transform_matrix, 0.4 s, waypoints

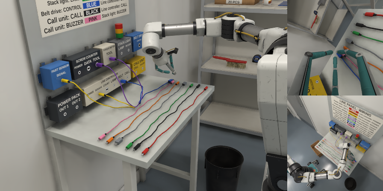R 673 -485 79, 7 -74 -67, -5 66 -75, 18, tips 0 -15 199, 13 8 200, -14 8 200. Base. Camera -56 759 584, 54 -73 -41, -81 -58 -4
matrix: -0.996 -0.045 0.073 0.673 -0.085 0.665 -0.742 -0.485 -0.015 -0.746 -0.666 0.079; gripper: 0.018; thumb: 0.000 -0.015 0.199; index: 0.013 0.008 0.200; middle: -0.014 0.008 0.200
base: 0.000 0.000 0.000

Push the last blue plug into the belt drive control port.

matrix: -1.000 -0.013 0.017 0.692 -0.022 0.645 -0.764 -0.478 -0.001 -0.764 -0.645 0.031
